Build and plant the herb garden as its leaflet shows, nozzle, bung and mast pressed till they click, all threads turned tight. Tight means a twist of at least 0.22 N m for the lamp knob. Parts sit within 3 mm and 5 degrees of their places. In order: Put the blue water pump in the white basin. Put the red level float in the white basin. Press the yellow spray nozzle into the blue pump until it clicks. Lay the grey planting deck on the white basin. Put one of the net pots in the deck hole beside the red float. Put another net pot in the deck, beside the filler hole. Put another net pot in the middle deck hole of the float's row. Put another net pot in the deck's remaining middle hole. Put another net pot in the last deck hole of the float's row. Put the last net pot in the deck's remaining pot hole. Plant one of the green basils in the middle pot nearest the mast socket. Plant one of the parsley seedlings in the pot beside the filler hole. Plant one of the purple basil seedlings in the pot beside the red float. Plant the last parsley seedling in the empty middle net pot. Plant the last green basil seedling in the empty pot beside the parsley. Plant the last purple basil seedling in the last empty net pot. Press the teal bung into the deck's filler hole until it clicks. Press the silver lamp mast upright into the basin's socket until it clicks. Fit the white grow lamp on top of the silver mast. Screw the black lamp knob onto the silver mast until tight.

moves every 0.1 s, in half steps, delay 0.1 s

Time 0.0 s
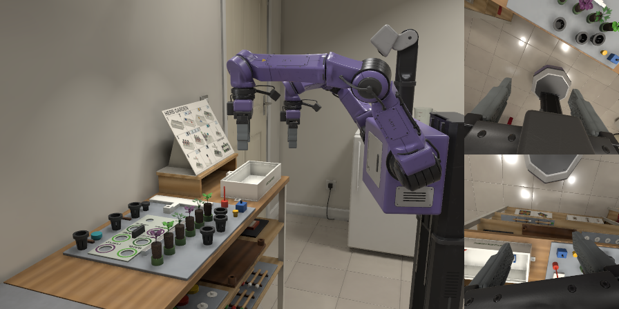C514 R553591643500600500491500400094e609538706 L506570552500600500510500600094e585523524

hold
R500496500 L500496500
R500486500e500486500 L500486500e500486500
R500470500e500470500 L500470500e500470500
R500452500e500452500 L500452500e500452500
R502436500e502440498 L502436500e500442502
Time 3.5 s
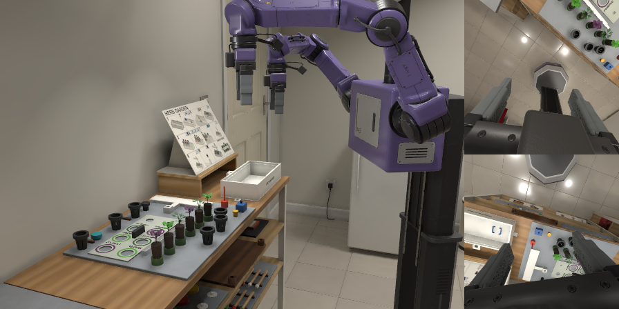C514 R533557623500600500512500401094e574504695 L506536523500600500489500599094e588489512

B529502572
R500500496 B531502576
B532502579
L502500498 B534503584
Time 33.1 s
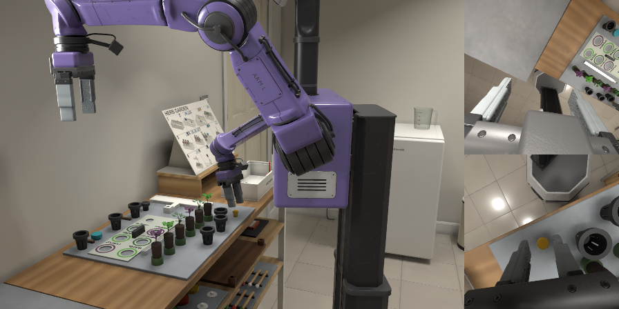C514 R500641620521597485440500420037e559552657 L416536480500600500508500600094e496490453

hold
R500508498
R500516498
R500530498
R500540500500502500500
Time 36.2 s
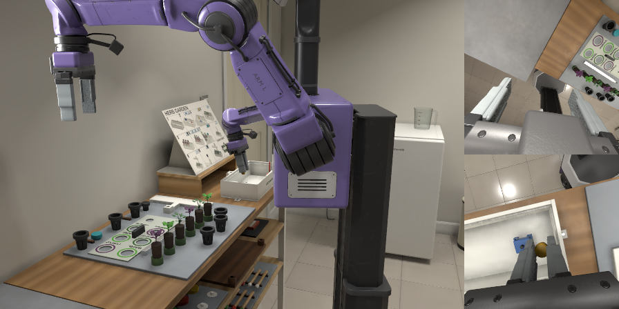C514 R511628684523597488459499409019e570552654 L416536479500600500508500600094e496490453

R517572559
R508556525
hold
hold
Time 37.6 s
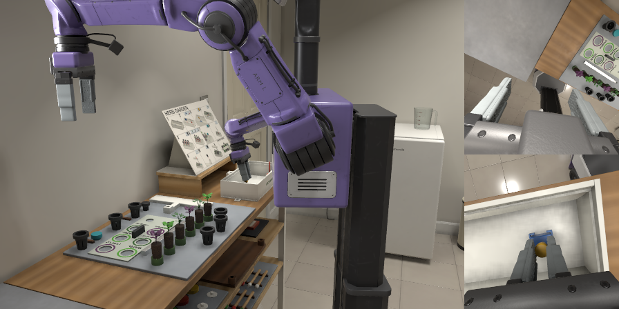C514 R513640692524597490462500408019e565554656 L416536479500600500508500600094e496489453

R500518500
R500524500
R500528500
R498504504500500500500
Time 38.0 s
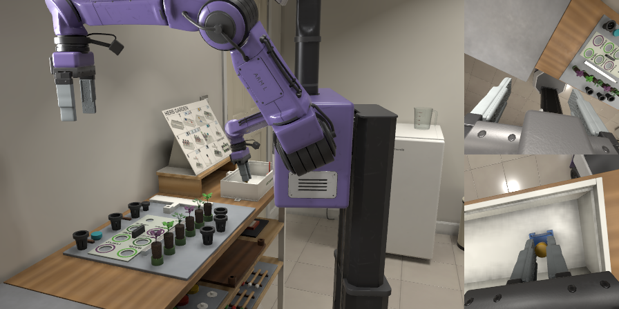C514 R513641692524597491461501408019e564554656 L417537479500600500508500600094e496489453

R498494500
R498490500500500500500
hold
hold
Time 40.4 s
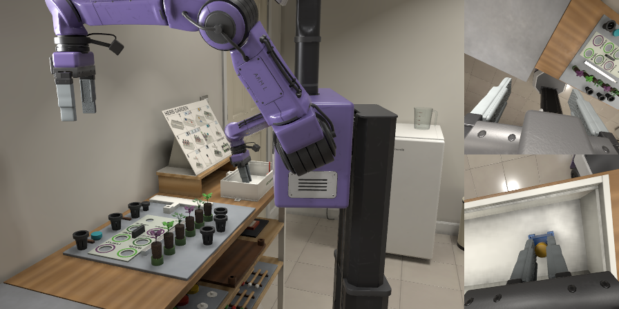C514 R513643692524597491462501407019e563554656 L417536479500600500508500600094e496489453

R500502500498500500500
hold
hold
hold
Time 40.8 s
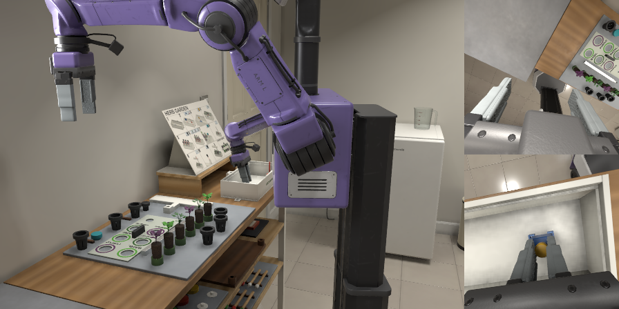C514 R513643692524597490462500407019e564554656 L416537480500600500508500600094e496490453

hold
R500504498500500500514
hold
hold
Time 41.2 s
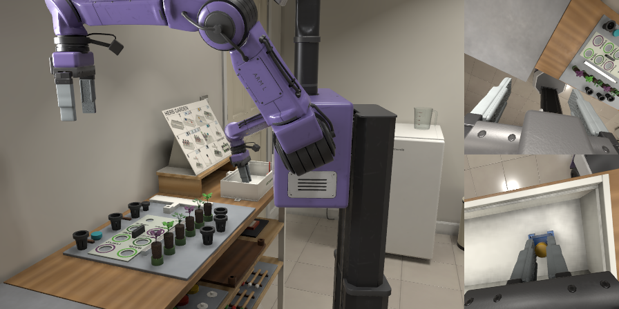C514 R513643692524597490462500407033e564554656 L416536479500600500508500600094e496490453

hold
hold
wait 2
R500476500
R498450496
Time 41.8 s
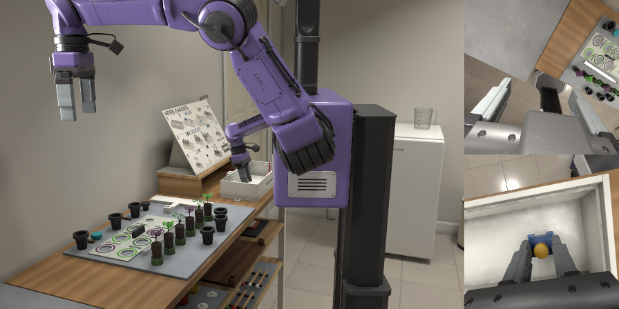C514 R513643692524597490462500407033e564554656 L416536479500600500508500600094e496490453

R482418478500496502500
R464402453500490502500
R434416420500478504500
R412442394500468504500
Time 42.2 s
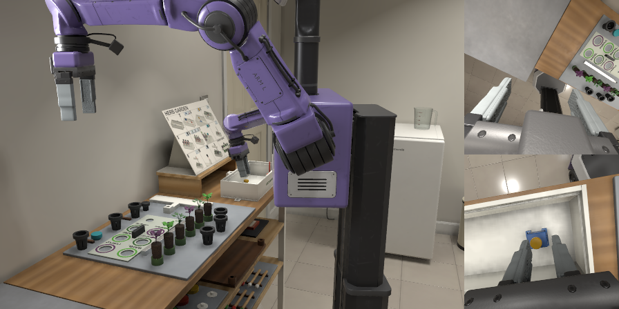C514 R509630687523597492466500406033e568553655 L416536480500600500508500600094e496490453

R396474375501458506500
R389496368501452506496
R387508364501448508500
R387512364501444508500
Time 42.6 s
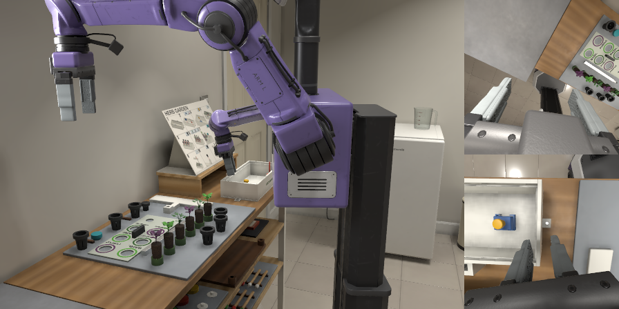C514 R493628668521598498488500401029e561553657 L416537479500600500508500600094e496490453

R387512362499440510500
R385512362497436512500
R385512362497434512500
R385512362495432512500
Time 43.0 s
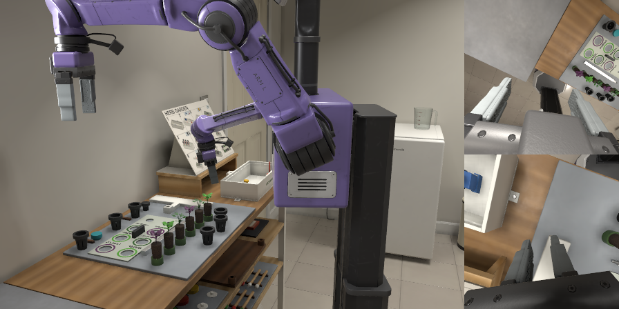C514 R476630648516599503520500402029e547553659 L416536479500600500508500600094e496490453

R385512362495432512500
R383512360493430511500
R383512360493432511500
R383512358493432511500
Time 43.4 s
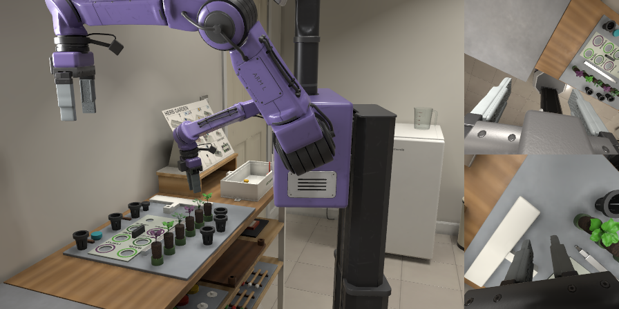C514 R458631627510599505553499415029e526552657 L416536480500600500508500600094e496489453

R385510358493436511500e367510448
R385510358493438509500e368516436
R385510358493442509500e373520425
R385514358491446507500e373522411
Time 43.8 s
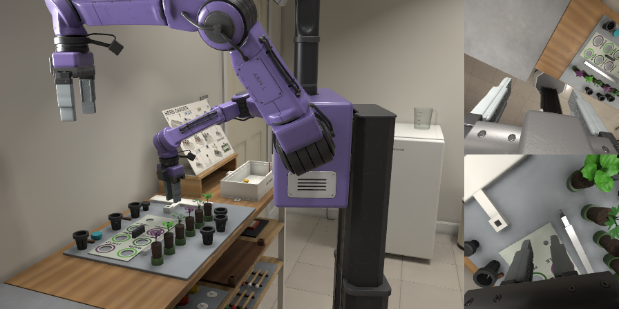C514 R441633606504600504578500437029e506554648 L416536479500600500508500600094e496489453

R387518360493452507500e383524402
R391524367492458505500e394530395
R412532390494468505500
R434538418494478505500
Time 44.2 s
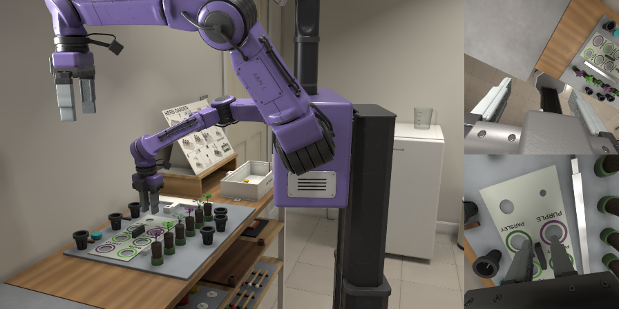C514 R424636586502600501590499457029e489558634 L416537479500600500508500600094e496489453

R461532451
hold
hold
hold
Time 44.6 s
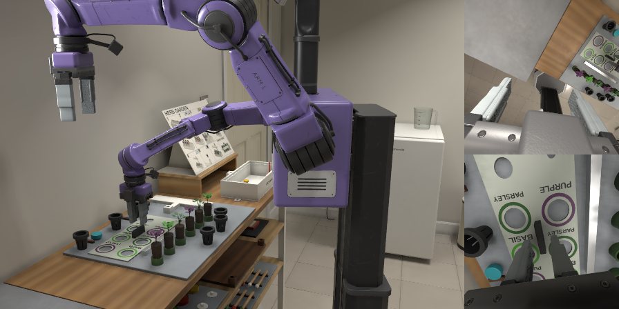C514 R420640580500600500592500462029e484561628 L416537479500600500508500600094e496489453

hold
hold
R500510500
R500520500
R500538500
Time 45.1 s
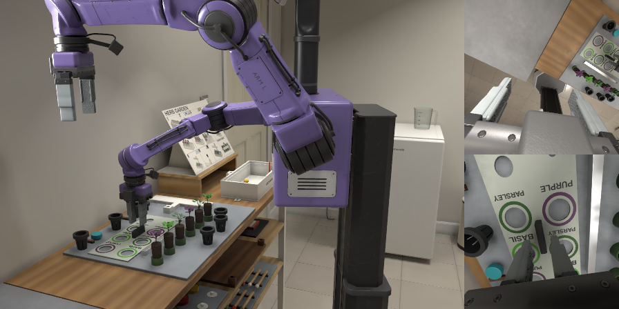C514 R419641580500600500592500462029e484561628 L416537479500600500508500600094e496489453

R500550500
R500550500
R500542500
R500528500
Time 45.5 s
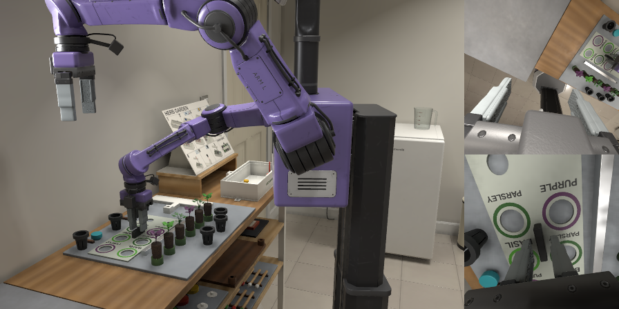C514 R419647580500600500592500462029e484563626 L416537479500600500508500600094e496489453

hold
hold
R500500500500500500470
hold
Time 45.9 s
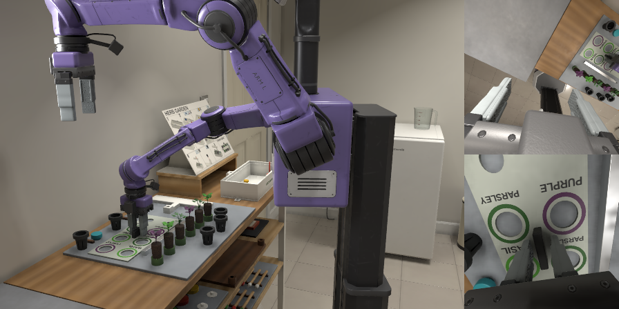C514 R419650580500600500592500462029e484565625 L416536479500600500508500600094e496489453

hold
hold
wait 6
R500472500e503494508
R500444500e503478514
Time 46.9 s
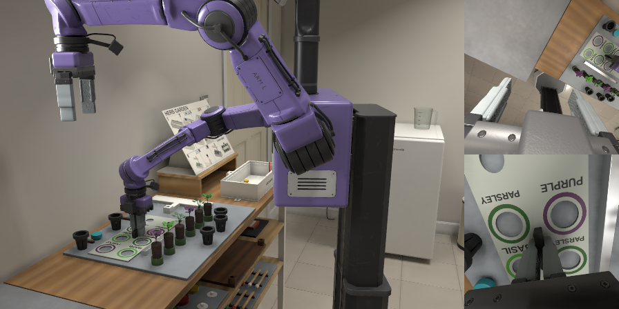C514 R419650580500600500592500462011e484565625 L416537479500600500508500600094e496489453

R500396500e508460523
R506362503
R526348526
R555360551
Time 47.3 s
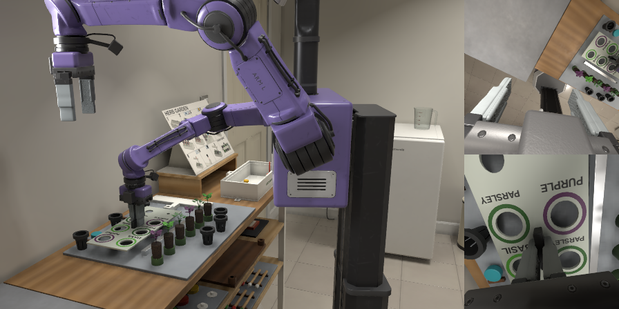C514 R420636580500600499592500462011e485557630 L416537480500600500508500600094e496489453

R586396582e585450597
R610434606e612472606
R626468623e634490608
R631488631e650498599
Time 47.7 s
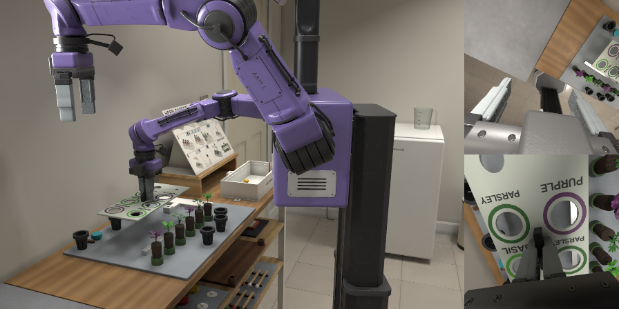C514 R431620592499600499592501462011e500551645 L416537479500600500508500600094e496489453

R631496635
R631500635
R629502637
R627502639
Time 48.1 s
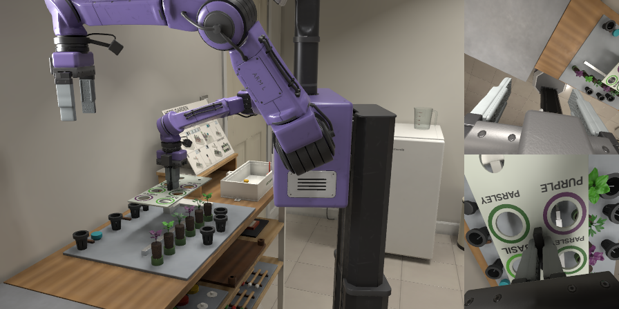C514 R450619612499600499592500462011e525551657 L416537480500600500508500600094e496490453

R623502641
R622504643
R620504646
R618502648e653506478
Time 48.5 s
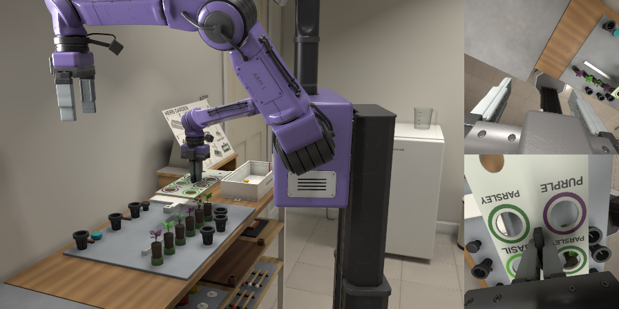C514 R469620633499600499592500462011e551553659 L416536480500600500508500600094e496490453

R616502650
R612502652
R611502655
R609502657
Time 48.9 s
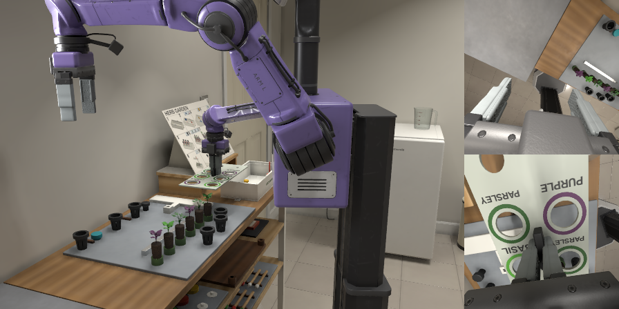C514 R485620655500600499592500462011e571553654 L416537479500600500508500600094e496490453

R605502657
R603502659
R601502659
R599502662
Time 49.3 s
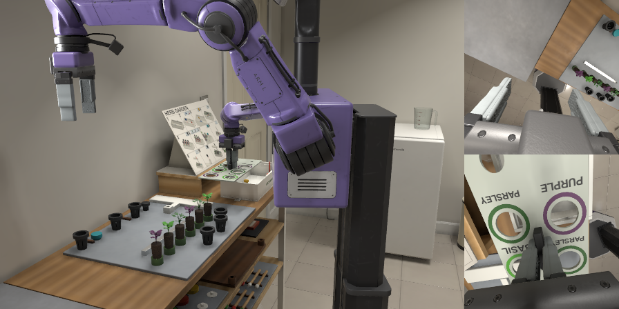C514 R501621678500600499593500462011e579555649 L416536480500600500508500600094e496490453

R595510660
R588520653
R570536624
R550544590
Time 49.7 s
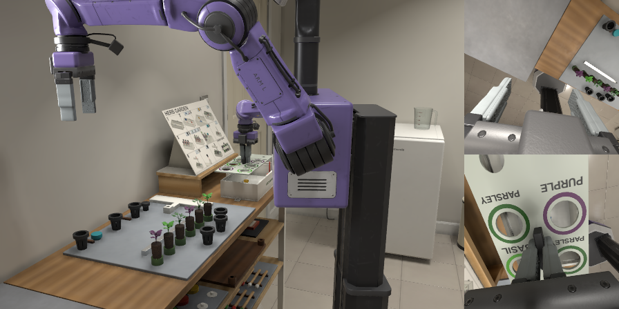C514 R515623702500600498592500462011e578557650 L416536480500600500508500600094e496490453

R529536552
R514522525
hold
hold
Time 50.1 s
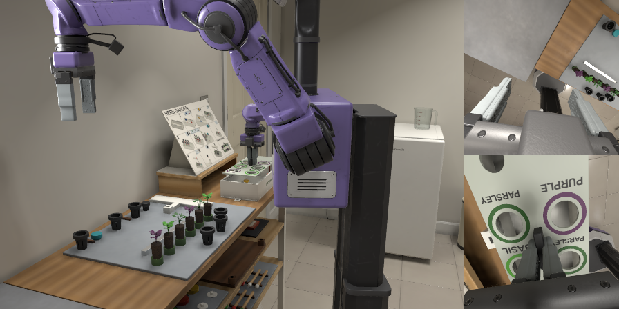C514 R520628711500600499592500462011e576558651 L416536480500600500508500600094e496490453

hold
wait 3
R500500500
R500504500e498508500
R500508500
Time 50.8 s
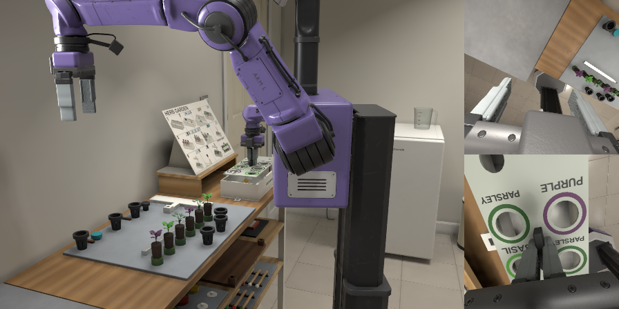C514 R520628711500600500592500462011e576558651 L416536480500600500508500600094e496490453

R502512500
R502514500
R502514500
R500514498
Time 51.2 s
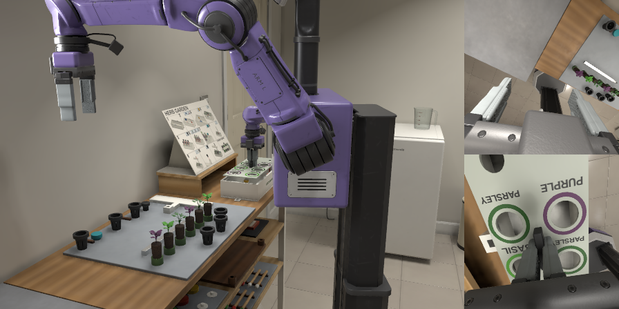C514 R520630711500600500592500462011e576559651 L416536480500600500508500600094e496490453

R500512498
R498512498
R500514500
R500514500
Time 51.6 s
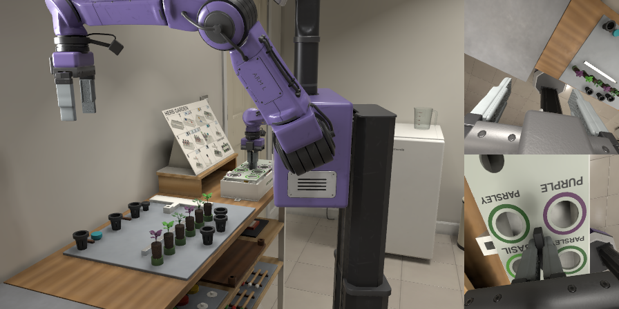C514 R520633711500600500592500462011e575559651 L416536480500600500508500600094e496490453

R500514500
R500512500
R500512500
R502514498
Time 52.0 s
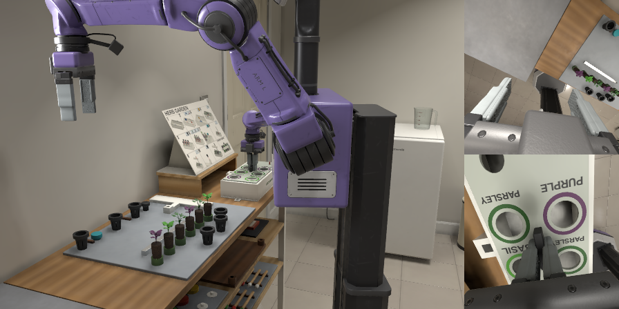C514 R520635711500600500592500462011e575560651 L416536480500600500508500600094e496490453

R502514498
R500510498
hold
R500498500
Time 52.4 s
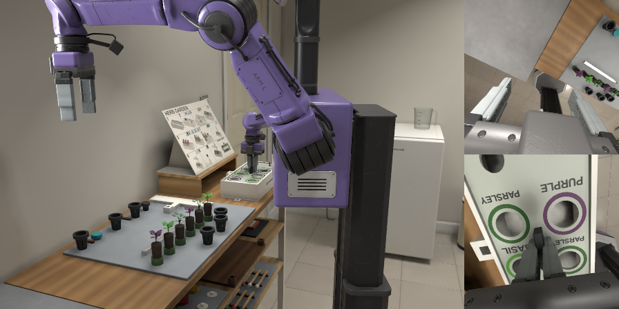C514 R520636711500600500592500462011e574560651 L416536479500600500508500600094e496489453

hold
hold
hold
hold
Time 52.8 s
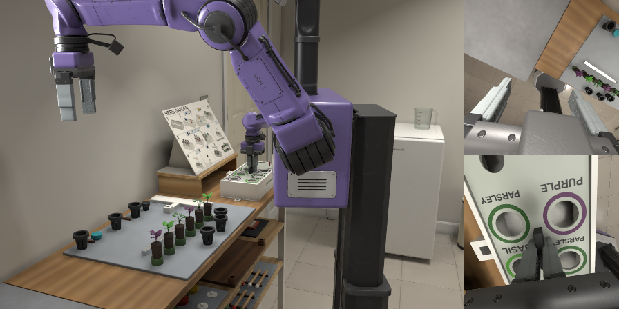C514 R520636711500600500592500462011e575560651 L416536480500600500508500600094e496490453

hold
R502500498500500500513
hold
hold
hold
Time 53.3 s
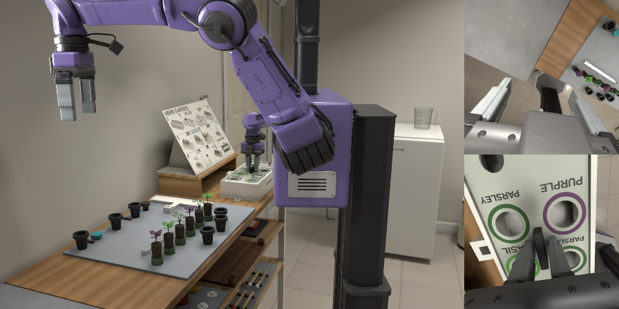C514 R520636711500600500592500462024e575560651 L416536479500600500508500600094e496490453

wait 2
R500476500
R497452492500504500500
R482436457502518498500
R466440415506538497500
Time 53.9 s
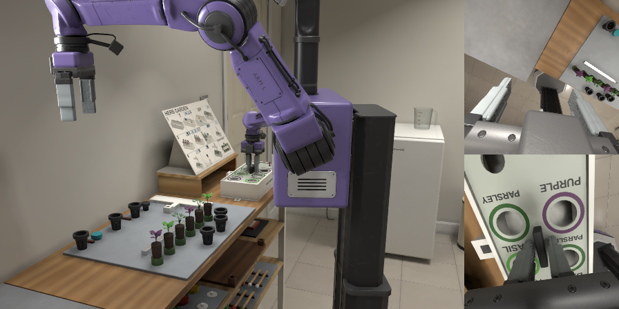C514 R520634711500600500592500461024e575559651 L416537480500600500508500600094e496490453

R452458374508558495500
R446478348509576493540e531466485
R444494332507588491500e514464495
R446504326507594489500e496466504
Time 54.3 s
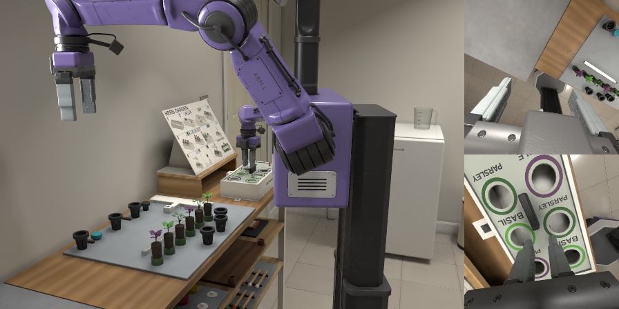C514 R513626693503600504577500436045e582554648 L416536479500600500508500600094e496490453

R449508322505598489500e475468512
R453508322505598488500e462470522 Le500498500
R455506319503598488500
R457506317503596486500
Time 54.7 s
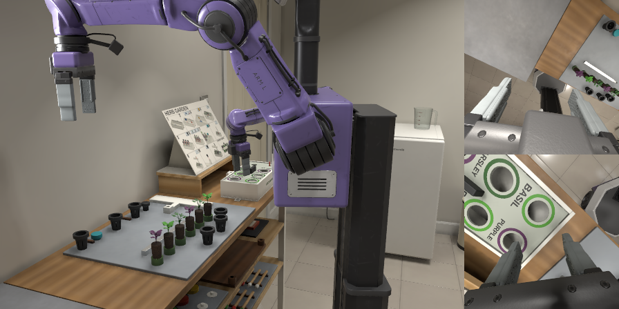C514 R505627668510599504537500407064e578549650 L416536479500600500508500600094e496489453

R457506315501592486500
R459506315499586486500
R461506315497582488500
R463506315495576488500
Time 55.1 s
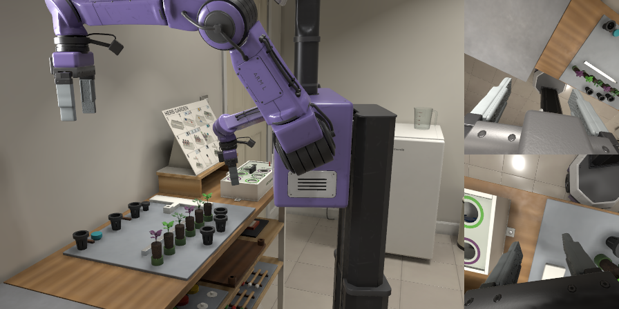C514 R498628641518598499491501400064e565548656 L416537479500600500508500600094e496489453

R463506313495570490500
R463506313495564492500
R463510315495556492500
R466518322495548494500
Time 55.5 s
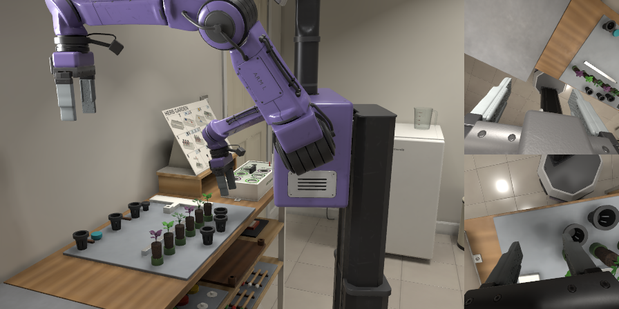C514 R492629613520597491456500410064e548552659 L416536479500600500508500600094e496489453

R472528352495536494500
R482534387496524496500
R490528431
hold
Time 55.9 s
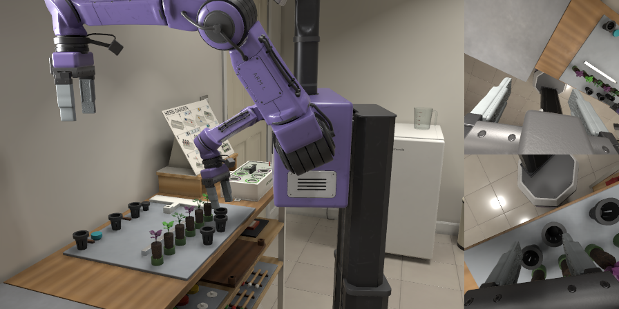C514 R488633592521597485440501420064e531556658 L416537479500600500508500600094e496489453

hold
R499502494498502502500
hold
hold
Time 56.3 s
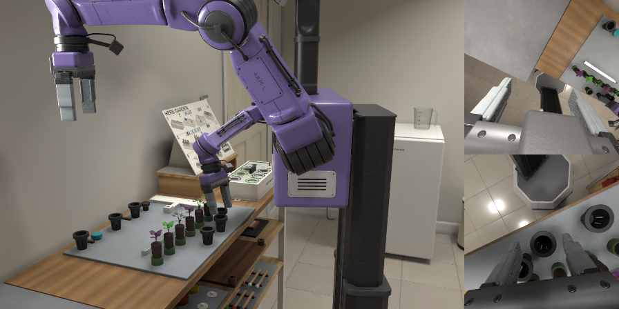C514 R488634589521597484439500421064e530557658 L416536480500600500508500600094e496489453

hold
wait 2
R500512502
R500526502
R500536500
